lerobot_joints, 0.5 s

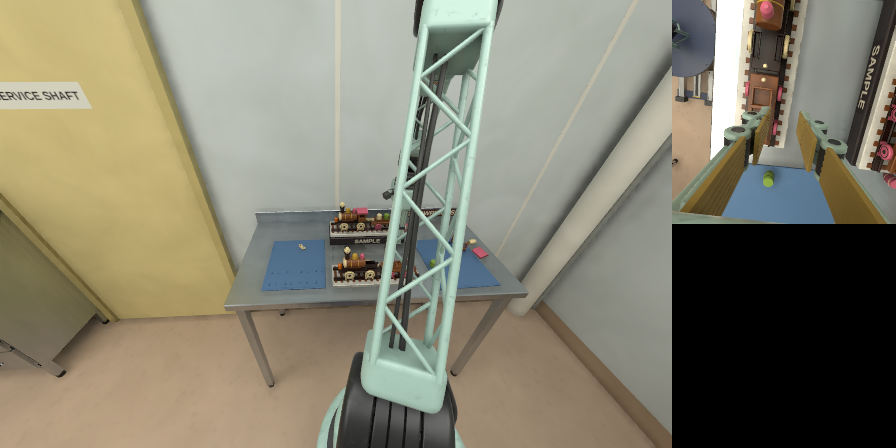R joints 70 32 113 2 35 -110, 270 -644 1097, 1 1 -100, 63 -78 0, 39. Torso joints 244. Base. Camera 31 138 1691, 48 -67 -57, -81 -58 0
{"j1.pos": 70.0, "j2.pos": 32.4, "j3.pos": 113.0, "j4.pos": 1.6, "j5.pos": 35.1, "j6.pos": -110.3, "grip.pos": 22, "t1.pos": 243.9, "forward.pos": 0.0, "left.pos": 0.0, "turn_left.pos": 0.0}

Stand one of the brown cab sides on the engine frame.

{"j1.pos": 77.8, "j2.pos": 37.6, "j3.pos": 104.4, "j4.pos": 0.2, "j5.pos": 37.8, "j6.pos": -117.5, "grip.pos": 22, "t1.pos": 243.9, "forward.pos": 0.1, "left.pos": 0.0, "turn_left.pos": 0.0}
